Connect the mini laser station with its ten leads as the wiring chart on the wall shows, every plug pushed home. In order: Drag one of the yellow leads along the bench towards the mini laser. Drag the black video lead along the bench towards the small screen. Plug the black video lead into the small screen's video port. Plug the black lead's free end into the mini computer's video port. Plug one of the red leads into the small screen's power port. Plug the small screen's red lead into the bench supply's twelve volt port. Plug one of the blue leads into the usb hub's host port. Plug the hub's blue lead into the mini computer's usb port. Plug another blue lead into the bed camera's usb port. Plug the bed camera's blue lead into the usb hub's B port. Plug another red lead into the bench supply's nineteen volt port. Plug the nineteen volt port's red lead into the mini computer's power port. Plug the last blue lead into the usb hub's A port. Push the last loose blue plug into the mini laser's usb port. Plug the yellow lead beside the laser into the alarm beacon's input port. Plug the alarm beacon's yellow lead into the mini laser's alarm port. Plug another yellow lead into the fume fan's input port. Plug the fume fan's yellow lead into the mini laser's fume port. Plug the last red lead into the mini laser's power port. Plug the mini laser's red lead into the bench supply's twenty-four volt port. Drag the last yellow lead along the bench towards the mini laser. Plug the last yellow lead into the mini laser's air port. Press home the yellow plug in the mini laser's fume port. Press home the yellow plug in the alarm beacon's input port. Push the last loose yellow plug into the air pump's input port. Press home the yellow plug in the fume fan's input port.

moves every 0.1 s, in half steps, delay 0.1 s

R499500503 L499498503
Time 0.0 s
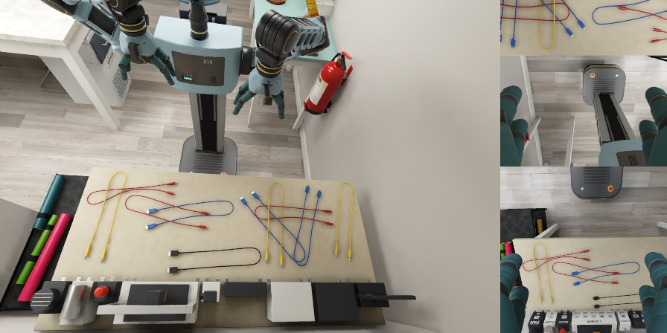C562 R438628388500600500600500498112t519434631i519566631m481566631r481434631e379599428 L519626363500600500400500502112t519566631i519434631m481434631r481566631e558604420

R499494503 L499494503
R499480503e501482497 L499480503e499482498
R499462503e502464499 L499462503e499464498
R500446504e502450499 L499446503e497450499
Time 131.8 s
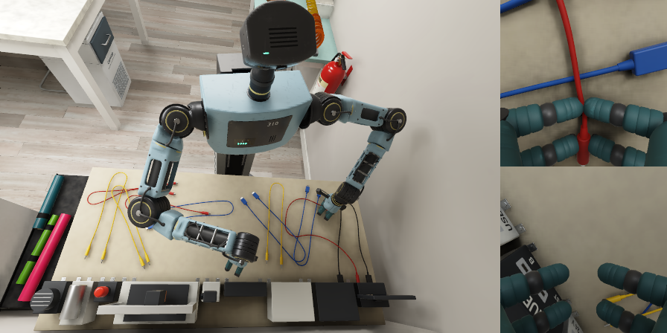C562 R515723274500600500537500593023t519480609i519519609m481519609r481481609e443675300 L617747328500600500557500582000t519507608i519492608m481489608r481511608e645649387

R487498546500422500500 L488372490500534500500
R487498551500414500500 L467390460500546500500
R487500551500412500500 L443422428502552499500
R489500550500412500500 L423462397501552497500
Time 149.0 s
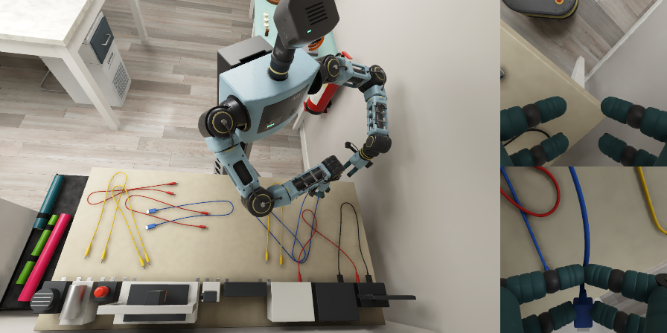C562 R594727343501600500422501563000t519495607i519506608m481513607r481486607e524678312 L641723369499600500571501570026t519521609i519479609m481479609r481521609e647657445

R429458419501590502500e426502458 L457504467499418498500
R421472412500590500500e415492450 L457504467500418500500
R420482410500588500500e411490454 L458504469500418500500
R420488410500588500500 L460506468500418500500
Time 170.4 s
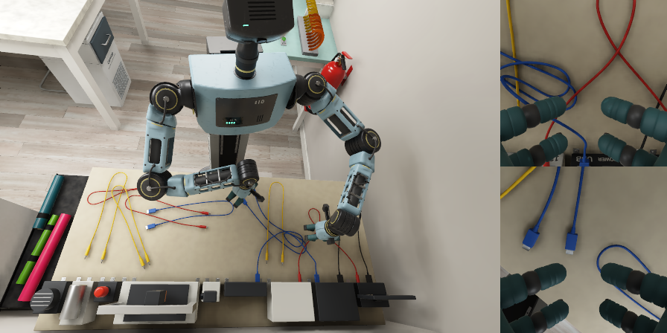C562 R516722331500600500435500424026t519479609i519521609m481521609r481479609e442683324 L592722292500600500600500500026t519521609i519479609m481478609r481521609e620661363

hold
hold
R512508503
R528518502
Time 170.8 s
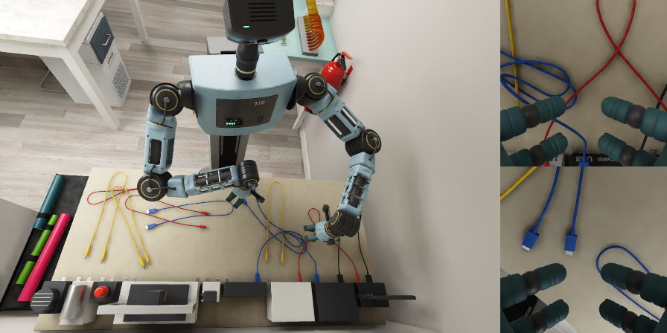C562 R516722331500600500435500424026t519479609i519521609m481521609r481479609e442683324 L592722292500600500600500500026t519521609i519479609m481478609r481521609e620661363

R540524505
R539524508
R528516507
hold
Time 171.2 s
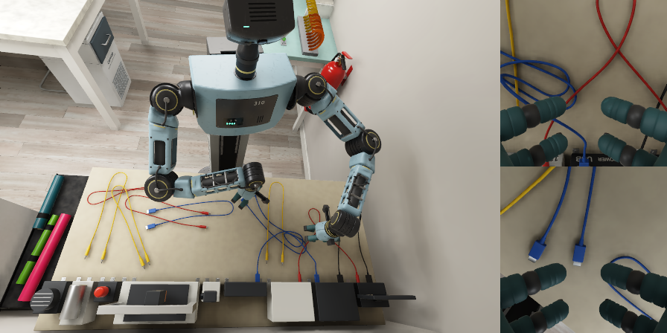C562 R522726331499600500435500424026t519479609i519521609m481521609r481479609e448685325 L592722292500600501600500500026t519521609i519479609m481478609r481521609e620661363

hold
hold
R499528494499512498500
R502560486499522498500
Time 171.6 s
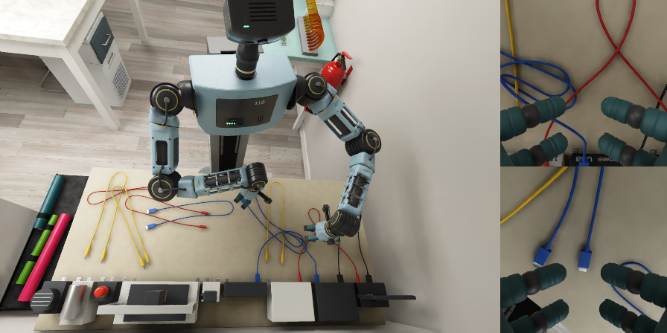C562 R524727331500600500435500424026t519479609i519521609m481521609r481479609e449685325 L592722292500600501600500500026t519521609i519479609m481478609r481521609e620661363

R505588482499528498500
R504600485499526498500
R501592493499518498500e499520521
R499576498499510498500e498514514
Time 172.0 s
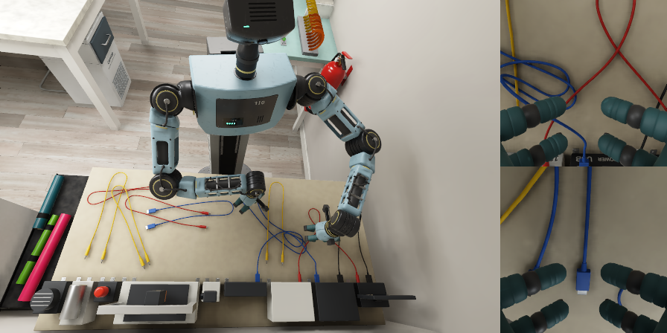C562 R525742328500600500424500435026t519479609i519521609m481521609r481479609e449690330 L592722292500600501600500500026t519521609i519479609m481478609r481521609e620661363

R498546501
hold
hold
hold
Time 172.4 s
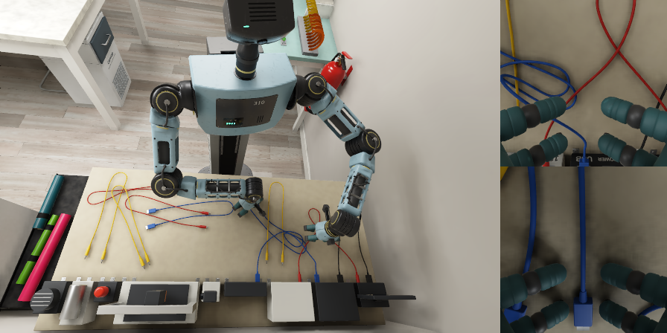C562 R525749328500600500422500437025t519479609i519521609m481521609r481479609e449690330 L592722292500600500600500500026t519521609i519479609m481478609r481521609e620661363

Rt500505500i500495500m500495500r500505500
R496508502
Rt500505500i500495500
Rt500505501i500495501m500496501r500504501
Rt500504501i500496501m500496501r500504501
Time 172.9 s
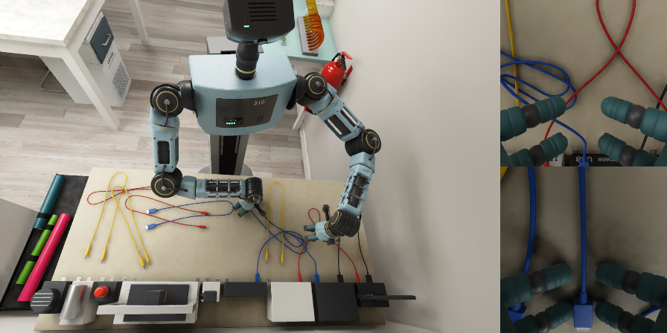C562 R525750328501600500422500437016t519484609i519517608m481517608r481484608e449691330 L592722292500600501600500500026t519521609i519479609m481478609r481521609e620661363

R496508502t500504501i500496501m500498501r500504501
Rt500505501i500495501m500501501r500499501
Rt500505500i500495500
Rt500505500i500495500
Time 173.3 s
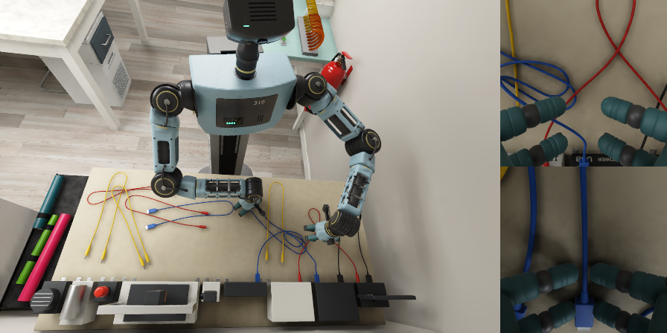C562 R525750328501600500422500437006t519489609i519512609m481515609r481486609e449691330 L592722292500600500600500500026t519521609i519479609m481478609r481521609e620661363

Rt500505501i500495501
hold
Rt500501500i500499500
Rt500504496i500493495m500492496r500508496
